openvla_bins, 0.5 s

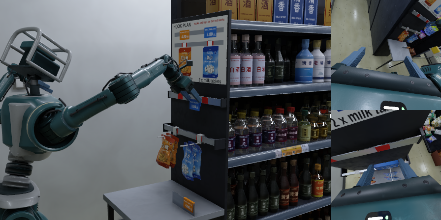R 120 -50 1507, 60 65 47, 52 13 -85, 69. L -634 -115 1914, 87 48 9, 18 -15 -97, 110. Base. Camera 649, 0 -99 -15

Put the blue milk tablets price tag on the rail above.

155 94 142 128 128 128 150 128 128 128 128 128 128 255 128 128 128
